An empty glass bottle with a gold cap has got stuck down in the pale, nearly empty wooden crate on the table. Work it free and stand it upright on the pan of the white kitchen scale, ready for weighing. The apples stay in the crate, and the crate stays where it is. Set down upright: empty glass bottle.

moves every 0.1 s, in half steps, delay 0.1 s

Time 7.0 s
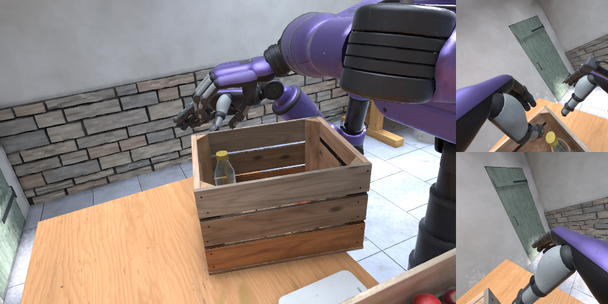C527 R458613535434551445431488572168t526481716i537682718m507683719r478684713l451681680e620665567 L486587491461591512591540489062t527462718i537374720m507374719r478373713l452369691e558520358

L503498500
hold
L503502500
L502516501e490548490
L502534501e485578486
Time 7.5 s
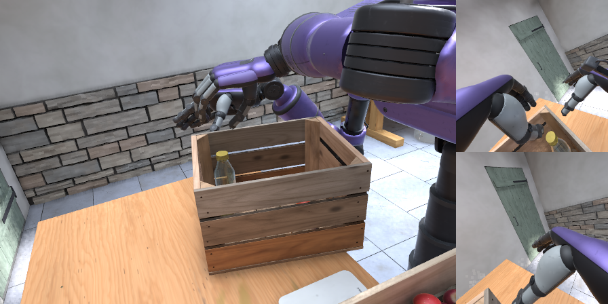C527 R458613535434551445431488572168t526481716i537682718m507683719r478684713l451681680e620665567 L486588490461591512591541489062t527462718i537374720m507374719r478373713l452369691e558520358

L500556500e485592486
L500570500e488602486
L502578501e491608488
L502580501e496622489
L503576500e502634491
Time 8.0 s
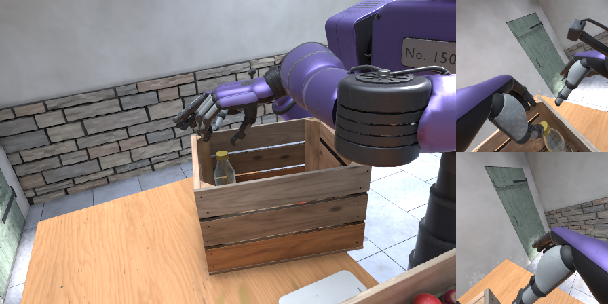C527 R458613535434551445431488572168t526481716i537682718m507683719r478684713l451681680e620665567 L486605490461591512591540489062t527462718i537374720m507374719r478373713l452369691e555542357

L503570500e506614492
L503552500e509588492
L504536501e510576490
L504524501e508550493
L503516500
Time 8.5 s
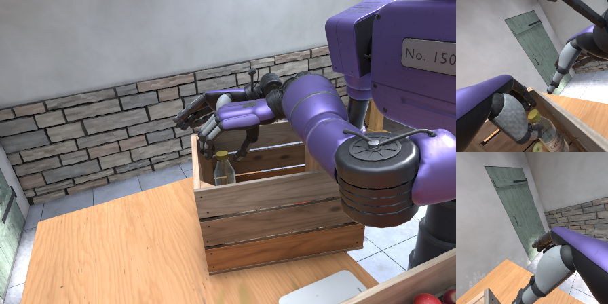C527 R458613535434551445431488572168t526481716i537682718m507683719r478684713l451681680e620665567 L486620490461591512591540489062t527462718i537374720m507374719r478373713l452369691e556568357

L502506501
hold
hold
Lt500499500i500502500r500501500
L500498500t500494500i500507500m500505500r500505500l500504500
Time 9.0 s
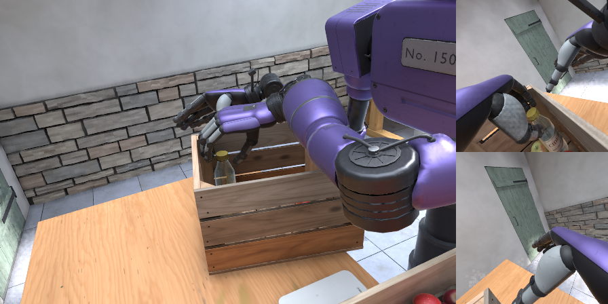C527 R458613535434551445431488572168t526481716i537682718m507683719r478684713l451681680e620665567 L486621490461591512591540489062t527462718i537374720m507374719r478373713l452369691e557570357

hold
L497498500t500495500i500507500m500505500r500505500l500504500
Lt500496500i500507500m500505500r500505500l500504500
L499498502t499496500i500507500m500505500r500505500l500505500
Lt499496499i500507499m500505500r500505500l500505500
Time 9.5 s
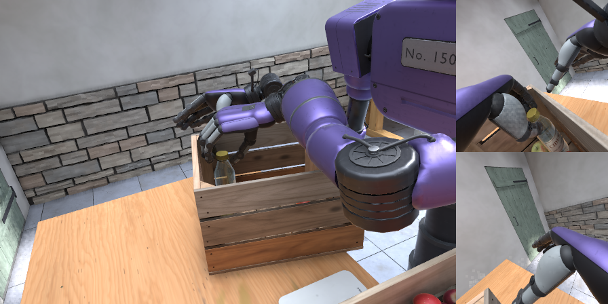C527 R458613535434551445431488572168t526481716i537682718m507683719r478684713l451681680e620665567 L485621490461591512591540489045t527454718i537385720m507381719r478381713l452375691e557570357

Lt500495499i500500499m500505500r500505500l500505500
Lt500501500m500505500r500505500l500505500
Li500499500m500505500r500505500l500506500
Li500499500m500505500r500505500l500506500
Lm500505500r500505500l500506500
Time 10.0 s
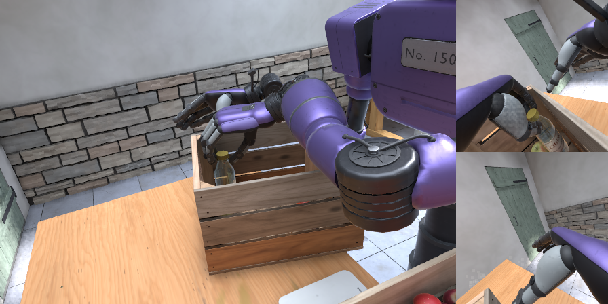C527 R458613535434551445431488572168t526481716i537682718m507683719r478684713l451681680e620665567 L485621490461591512591540489039t526453718i537386719m507389719r478389713l452384691e557570357

Lt500496500i500501500m500500499r500502500
Lt501489498i500505499m500500499
Lt501481496i499509498m500502499
Lt501479494i499511497m500506498
Lm501507497
